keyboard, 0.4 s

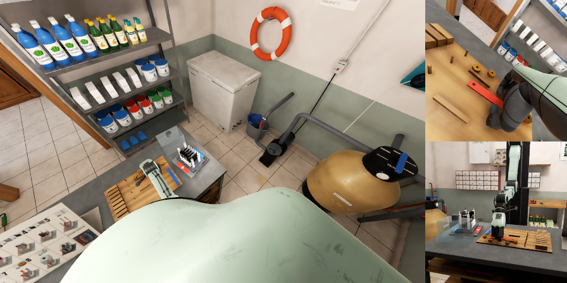R -430 934 389, 0 100 0, -71 0 71, 17, tips 22 31 129, 23 81 130, 8 53 89, -13 48 80. Base. Camera 940, 0 82 58, 100 0 0

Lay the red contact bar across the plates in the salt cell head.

> a6 r20 s6
